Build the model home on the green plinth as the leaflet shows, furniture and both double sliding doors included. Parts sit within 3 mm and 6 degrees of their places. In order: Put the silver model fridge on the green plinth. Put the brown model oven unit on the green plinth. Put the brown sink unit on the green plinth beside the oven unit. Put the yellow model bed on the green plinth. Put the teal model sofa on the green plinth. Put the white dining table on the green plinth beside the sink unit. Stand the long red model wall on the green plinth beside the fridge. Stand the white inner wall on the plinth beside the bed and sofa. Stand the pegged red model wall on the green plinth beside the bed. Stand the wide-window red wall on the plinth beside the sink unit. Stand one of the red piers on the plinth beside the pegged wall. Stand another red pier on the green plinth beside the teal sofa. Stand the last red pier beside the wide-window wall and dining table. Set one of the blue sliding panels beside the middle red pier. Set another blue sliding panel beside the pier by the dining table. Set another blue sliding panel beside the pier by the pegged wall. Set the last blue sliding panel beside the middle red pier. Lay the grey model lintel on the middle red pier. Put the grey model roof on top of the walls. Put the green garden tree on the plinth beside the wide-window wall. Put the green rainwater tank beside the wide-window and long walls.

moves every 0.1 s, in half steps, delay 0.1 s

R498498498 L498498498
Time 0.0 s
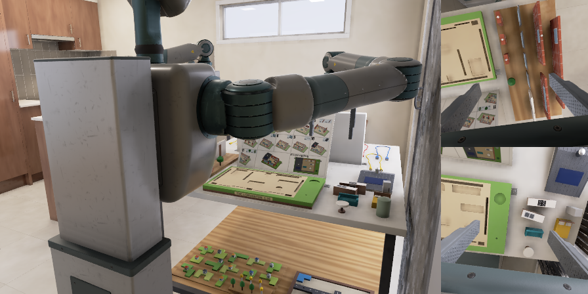C514 R599569548500600500588500452128e609512464 L482553616500600500412500548128e404505586

B502503501
B507512503
B513524505
B519535508
B524543511
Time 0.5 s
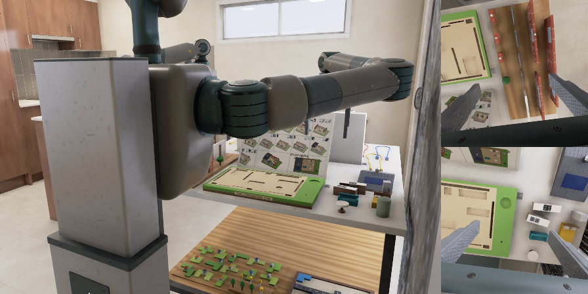C514 R595569556499600500588501453128e606513471 L477552623499600500412499547128e400505591

B528549512
B530552512
B530553512
B528550512
B525545511
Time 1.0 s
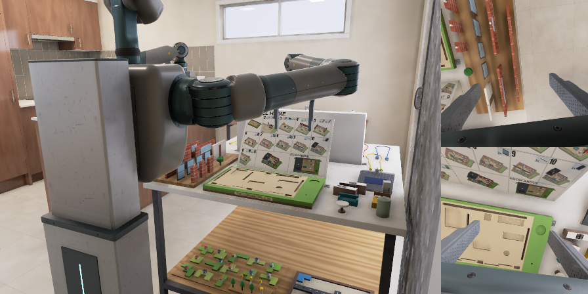C514 R571570591500600500590500457128e588513503 L450553652500600500410500543128e377505615

B520537510
B515528507
B509516504
hold
hold
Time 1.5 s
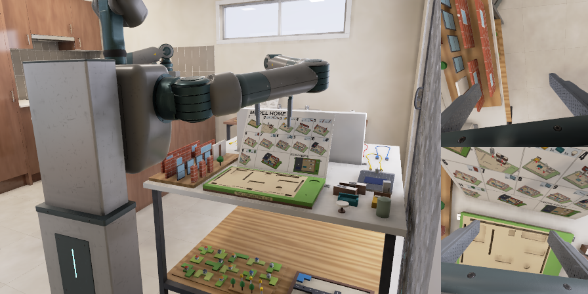C514 R556569609500600499591499459128e575512525 L434553667500600500409500540128e360505630

hold
hold
hold
hold
hold
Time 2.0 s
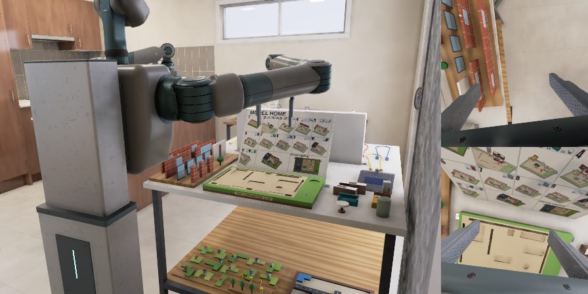C514 R557569608500600500591500459128e575512525 L435553666500600500409500540128e360505630

hold
hold
hold
hold
R517504483500510500460
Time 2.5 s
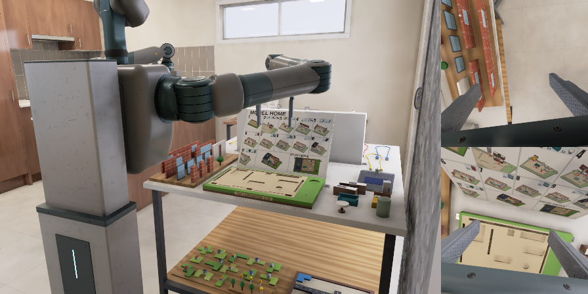C514 R557569608500600500591500459128e575512525 L435553666500600500409500541128e360505630

R538512462500520500460
R567520437500534500460
R586526421500542500460
R598528411500550500500
R601528409500552500500
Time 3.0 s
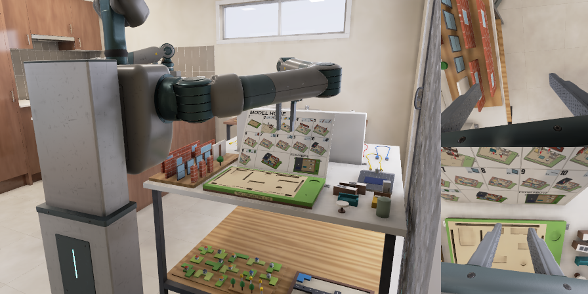C514 R570573597500600500580500440048e579515515 L435553666500600500409500541128e360505630

R601526409500552500500
R601526409500552500500
R601528409500552498500e516510424
R601526409500552498500
R601526409500552498500
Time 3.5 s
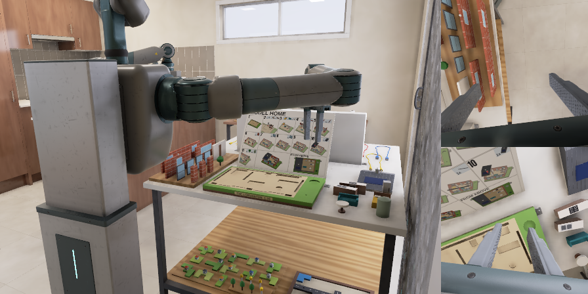C514 R594580577500600500549500413048e586519494 L435553666500600500409500540128e360505630

R601526407500552500500
R601528407498552500500
R601528409498552500500
R600530411500552498500
R600532411500552498500
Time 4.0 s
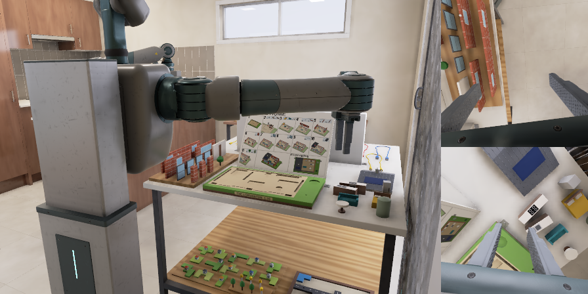C514 R620588555499600500506500400048e587523475 L435553666500600500409500541128e360505630

R598536411500550498500
R596538410500550498500
R593546416500548498500
R586550423498544498500
R562550442498532498500
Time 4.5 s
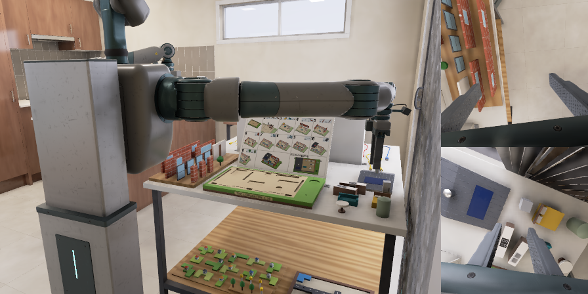C514 R640597537499600501471500404048e587525470 L435553666500600500409500541128e360505630

R537544464498520498500
R515528483
R505512495500504498500
hold
hold
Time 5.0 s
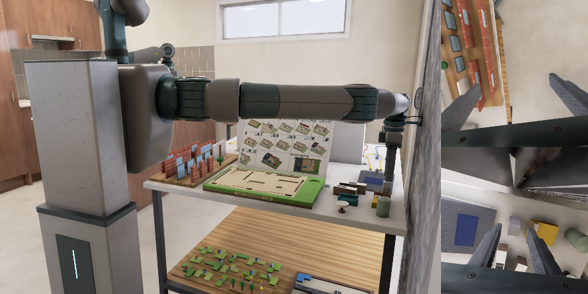C514 R648605531500600500459500409048e587528471 L435553666500600500409500540128e360505630

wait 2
R494496499
R494494499e502492509
hold
R496494499
hold
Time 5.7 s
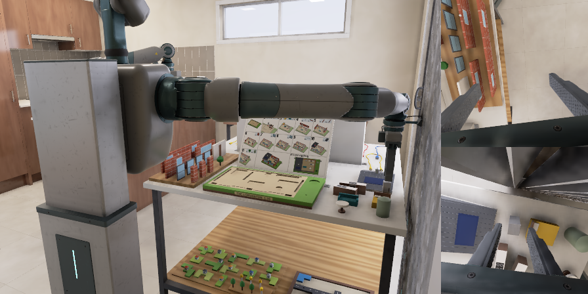C514 R647605531500600500459500409048e587527470 L435553666500600500409500541128e360505630

hold
R496516499
R494534501
R494548501
R496546499
R498530500
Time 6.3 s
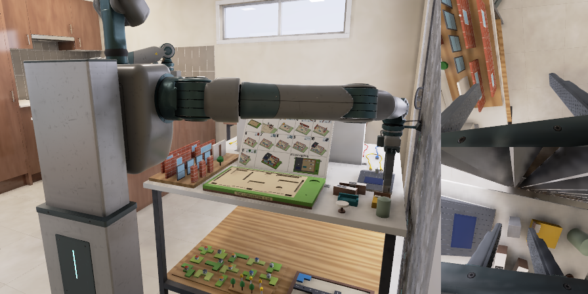C514 R647610531500600500459500409048e587529471 L435553666500600500409500541128e360505630

hold
hold
hold
R496496497500500500469
hold
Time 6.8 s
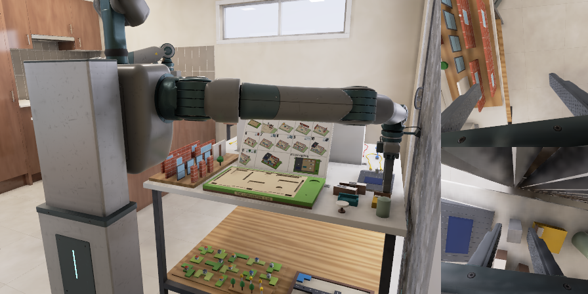C514 R647614531500600500459500409048e587530472 L435553666500600500409500541128e360505630

hold
hold
R498494500
R498472500
R491448502500500500490
R464432520
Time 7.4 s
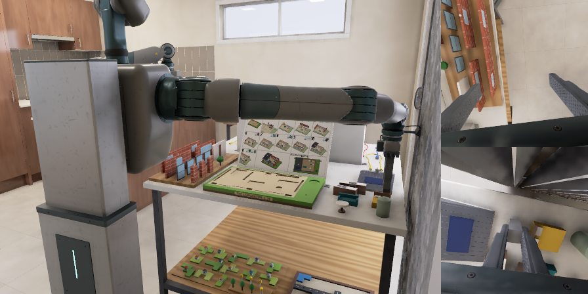C514 R647612531500600500459500409023e587530471 L435553666500600500409500541128e360505630

R430432538500502500500
R402444555
R386458564
R379470569500502502500
R376478572
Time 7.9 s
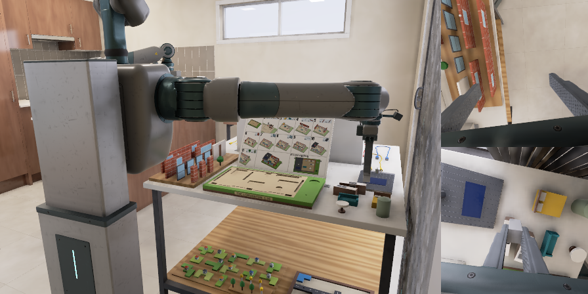C514 R629599541501600500458500409023e587526467 L435553666500600500409500540128e360505630

R376482572e504494531
R374486574502502502500e503492539
R375488572
R374492574
R375496572500502502500
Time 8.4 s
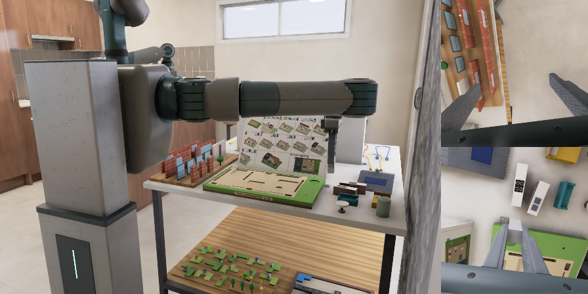C514 R602596558501600500456501410023e587525472 L435553666500600500409500541128e360505630

R375498572
R375500572e497498581
R376502572500502500500
R377506570
R377512570
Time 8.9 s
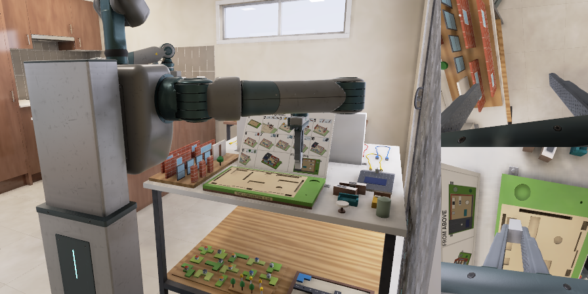C514 R574597574501600500455500411023e587525488 L435553666500600500409500541128e360505630

R382520567502502502500
R389526562
R416534547e480514572
R445536530
R475524514
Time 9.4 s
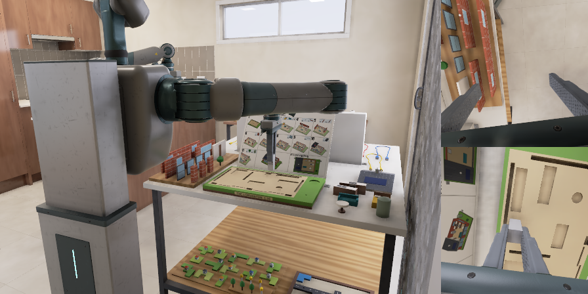C514 R550603588500600500454500411023e582527508 L435553666500600500409500540128e360505630

R489510504
hold
hold
hold
hold
hold
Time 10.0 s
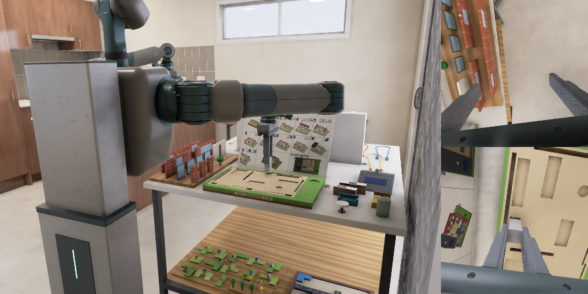C514 R548606589500600500454500411023e581529511 L435553666500600500409500540128e360506630

R500498498
hold
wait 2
R498504498
R498508498
R498512498
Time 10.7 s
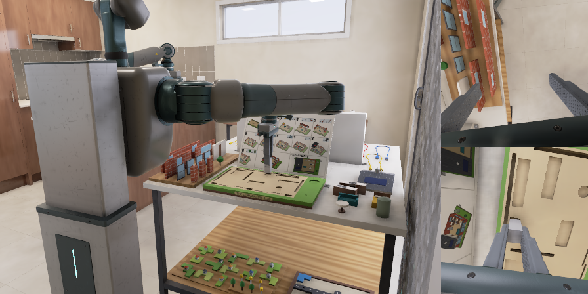C514 R548606589500600500454500411023e581529511 L435553666500600500409500541128e361506630

R498510498
R498510498
R498510498
Re497500507
hold
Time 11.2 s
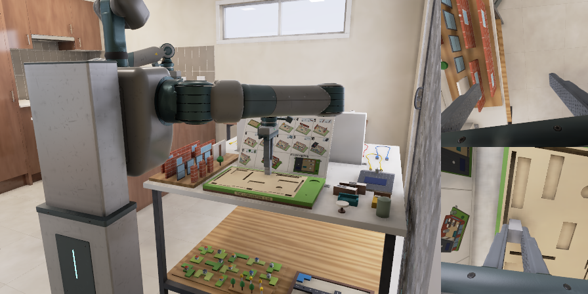C514 R548609589500600500454500411023e581530511 L435553666500600500409500541128e361506630

hold
hold
hold
R498498498500500500525
hold
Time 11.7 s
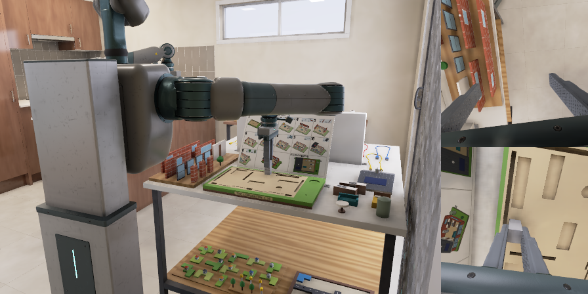C514 R548609589500600500454500411023e581530511 L435553666500600500409500541128e360505630

hold
hold
R502498498
R523498486
R548496472
R578492452
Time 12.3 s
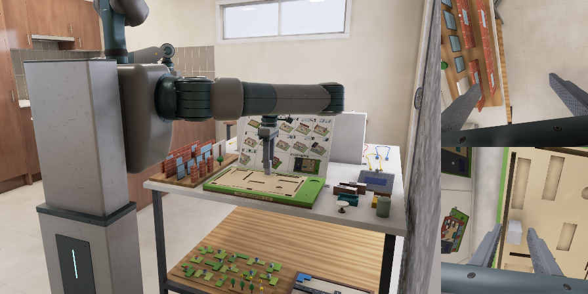C514 R551609588500600500454500411048e582530508 L435553666500600500409500541128e360505630

R601490440
R615488430
R619486429
R622486427e511490421
R621484429498498498500e507488428
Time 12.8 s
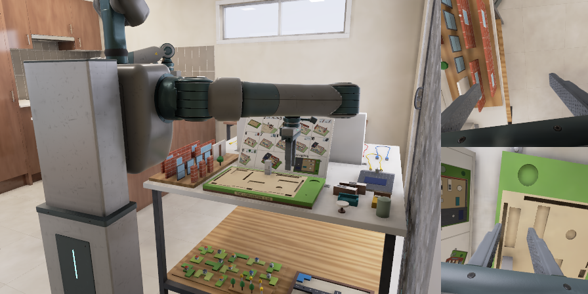C514 R572608576499600500454500411048e586529492 L435553666500600500409500541128e360505630

R621486429e505486440
R621488429
R621490429
R620494427
R617506428
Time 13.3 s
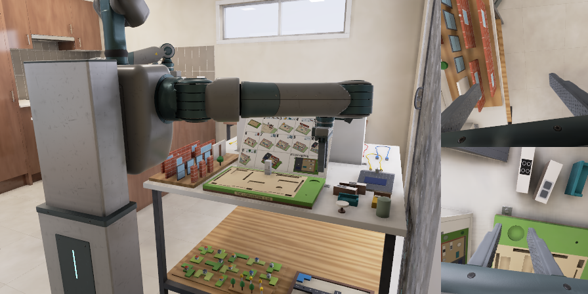C514 R600605560500600500455500411048e587526476 L435553666500600500409500540128e360505630

R608516435
R580528452
R549534468500498498500
R521526486
R507510495500500498500
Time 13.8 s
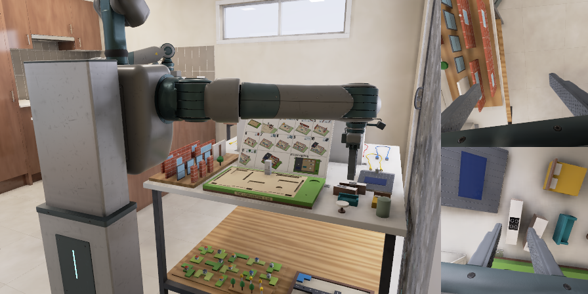C514 R622610547499600500455500411048e587528470 L435553666500600500409500541128e360505630

hold
hold
hold
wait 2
R496496501
hold
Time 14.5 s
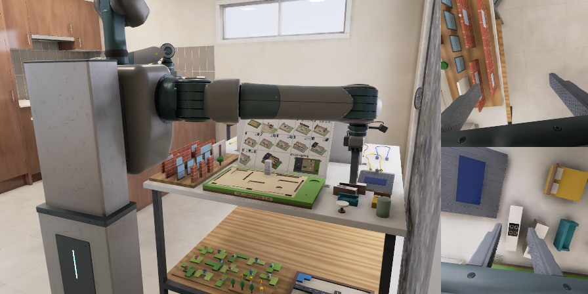C514 R623612547500600500455500411048e587529470 L435553666500600500409500541128e360505630

hold
hold
R496514499
R496532501
R496544501
R498542502
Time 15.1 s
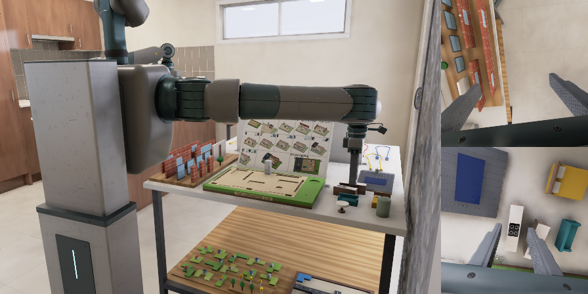C514 R623614547500600500455500411048e587530471 L435553666500600500409500541128e360505630

R498528500
hold
hold
hold
R498496500500500500469
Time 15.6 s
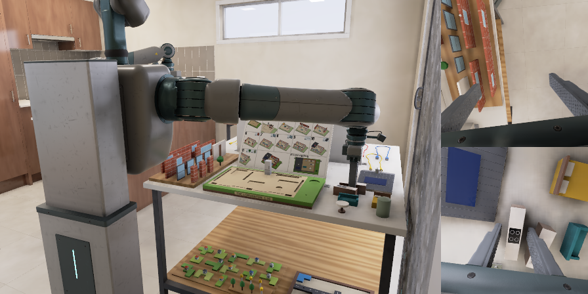C514 R623620547500600500455500411048e587532472 L435553666500600500409500541128e360505630

hold
hold
hold
R496492499
R492472500
R482448507500500500490
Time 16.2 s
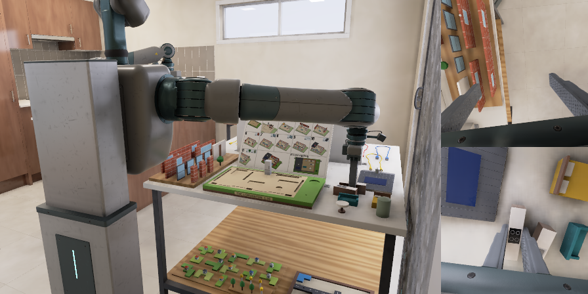C514 R623620547500600500455500411023e587532472 L435553666500600500409500540128e360505630

R452434526e501474504
R420432544
R396442558
R384456564
R378470567
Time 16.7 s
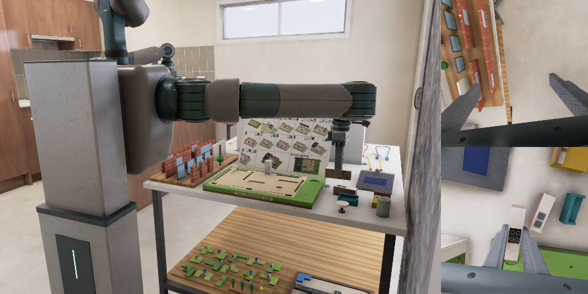C514 R608607556500600500455500411023e587527473 L435553666500600500409500540128e360505630

R377480568500502500500
R375488568
R377496568e496498577
R380512565
R389524561
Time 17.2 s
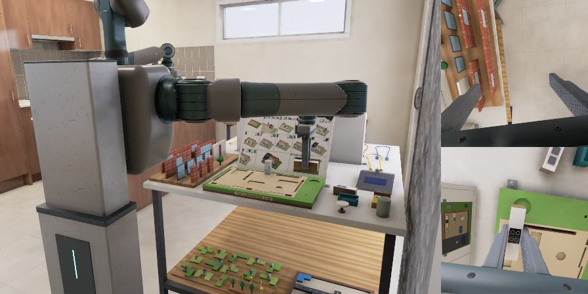C514 R581604571501600500454500411023e587527485 L435553666500600500409500541128e360505630

R418536546
R450540527502502502500
R478528510
R491512502
hold
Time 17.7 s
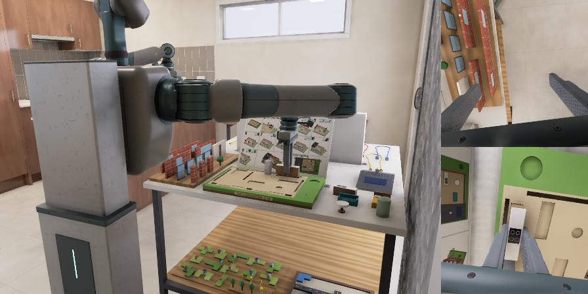C514 R567612579500600500453500411023e585530497 L435553666500600500409500541128e360506630

hold
hold
R498502498
R498508498
R498510498
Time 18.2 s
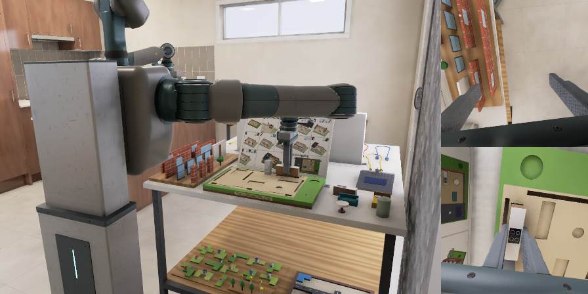C514 R567612579500600500454500411023e585530497 L435553666500600500409500540128e360506630

R498510500
R498510500
R498510500
hold
hold
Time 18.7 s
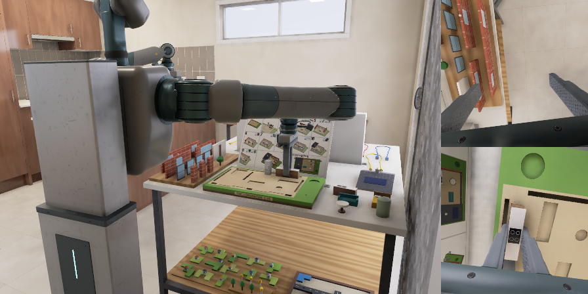C514 R567615579500600500454500411023e585531497 L435553666500600500409500540128e360506630

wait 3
R498500498
hold
R499500496
hold
R499500496498500500500
hold
hold
R498500498500500498527
hold
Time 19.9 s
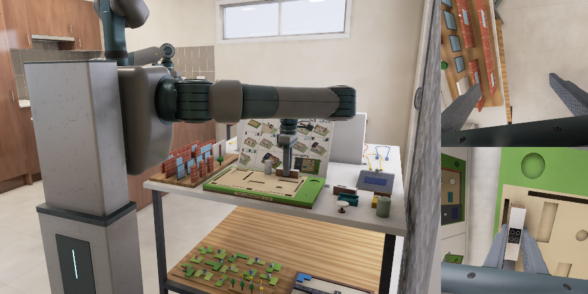C514 R567616579500600500454500411023e585532497 L435553666500600500409500540128e360506630

hold
hold
R498484498
R501458496
R515436483500502500500
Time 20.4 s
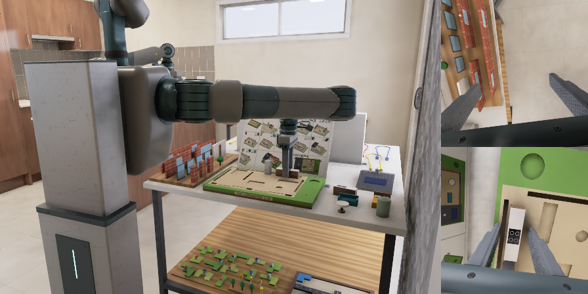C514 R567615579501600500454500411050e585531497 L435553666500600500409500541128e360506630

R542422459500504500500
R569432434500508500500
R587448417500510500500e510474414
R597472408500512500500
R601486407500512500500
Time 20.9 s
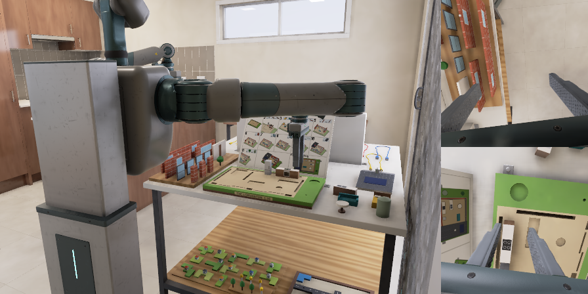C514 R578602569501600500450501413050e587526484 L435553666500600500409500541128e360505630

R601502405498512500500
R599512407498512500500
R597524408498512500500
R592536413500510500500
R574546429500508498500
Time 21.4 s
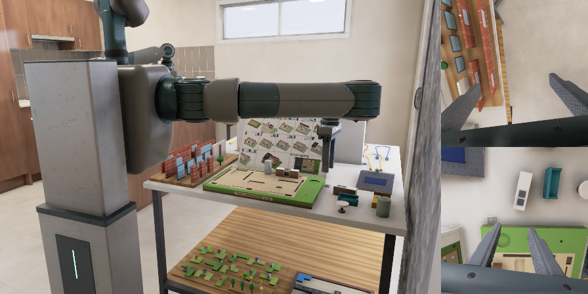C514 R601603548500600500442500419050e587526465 L435553666500600500409500540128e360505630

R550548452500506498500
R525538474
R508520489
hold
hold
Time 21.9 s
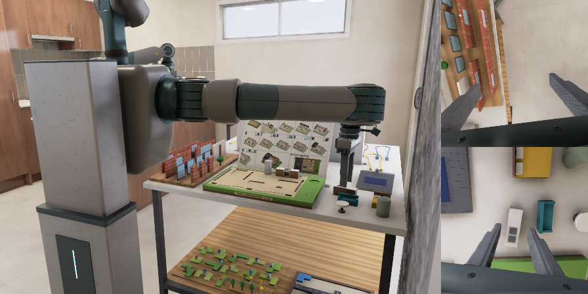C514 R613612538500600500439500421050e586528458 L435553666500600500409500540128e360505630

R498496500
hold
R498506502
R498522502
R496536501
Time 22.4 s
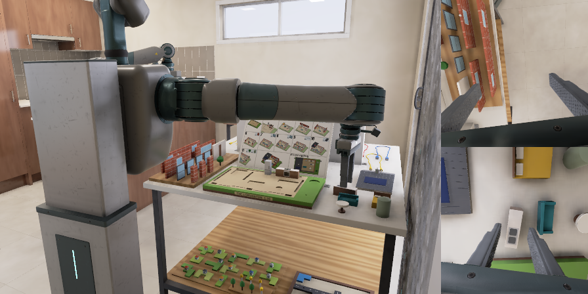C514 R613613538500600500439500421050e586528459 L435553666500600500409500541128e360505630

R498542502
R496534499
R498518500
hold
hold
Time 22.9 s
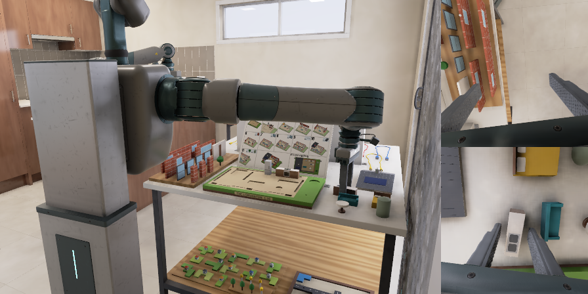C514 R613621539500600500439500421050e586530460 L435553666500600500409500541128e360505630

hold
R498498500500500500469
hold
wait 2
R494484501
R487458504
